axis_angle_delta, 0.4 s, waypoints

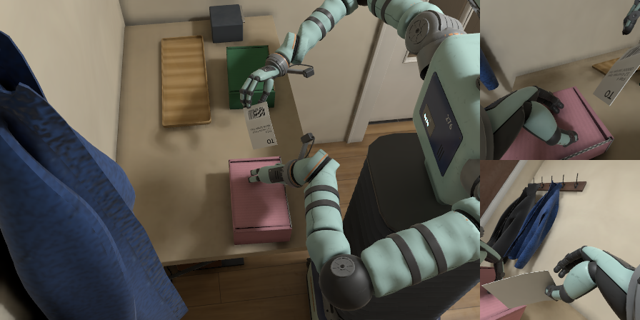R 471 -184 1055, 32 67 -67, 69 32 65, 25, tips 13 19 104, 18 57 105, 4 57 105. L 438 -44 951, 3 -57 -82, -99 -15 8, 45, tips 13 -10 105, 18 -69 105, 4 -68 106. Base. Camera 514 599 1881, -1 -59 -80, -100 2 -1

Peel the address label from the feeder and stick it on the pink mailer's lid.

right position: 0.0 0.1 0.0; rotation: -0.53 -0.73 0.43 0.1; gripper: 2.6; thumb: 0.0 0.0 0.0; index: 0.0 0.0 0.0; middle: 0.0 0.0 0.0
left position: -0.1 0.0 -0.8; rotation: -0.99 -0.14 0.01 0.2; gripper: 4.6; thumb: 0.0 0.0 0.0; index: 0.0 0.0 0.0; middle: 0.0 0.0 0.0
base: 0.0 0.0 0.0
